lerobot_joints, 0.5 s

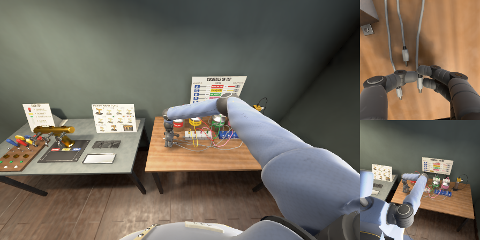R joints 75 10 -113 71 -61 -6 -7, 793 30 32, 0 0 -100, -94 35 0, 3, tips 0 -16 158, 15 4 160, -15 16 161. Torso joints 931. Base. Camera 141 -10 970, 71 -5 -70, -8 -100 0
{"j1.pos": 75.5, "j2.pos": 9.7, "j3.pos": -113.5, "j4.pos": 70.8, "j5.pos": -60.9, "j6.pos": -5.9, "j7.pos": -6.9, "grip.pos": 2, "thumb_x.pos": 0.0, "thumb_y.pos": -15.8, "thumb_z.pos": 158.1, "index_x.pos": 15.2, "index_y.pos": 3.8, "index_z.pos": 160.1, "middle_x.pos": -15.2, "middle_y.pos": 16.1, "middle_z.pos": 161.0, "t1.pos": 931.2, "forward.pos": 0.0, "left.pos": 0.0, "turn_left.pos": 0.0}

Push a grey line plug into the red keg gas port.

{"j1.pos": 78.6, "j2.pos": 9.9, "j3.pos": -114.4, "j4.pos": 76.4, "j5.pos": -62.2, "j6.pos": -12.2, "j7.pos": -4.7, "grip.pos": 0, "thumb_x.pos": 0.0, "thumb_y.pos": -0.1, "thumb_z.pos": 148.3, "index_x.pos": 15.2, "index_y.pos": -8.7, "index_z.pos": 151.4, "middle_x.pos": -15.2, "middle_y.pos": 0.5, "middle_z.pos": 152.7, "t1.pos": 931.3, "forward.pos": 0.1, "left.pos": 0.2, "turn_left.pos": 0.0}
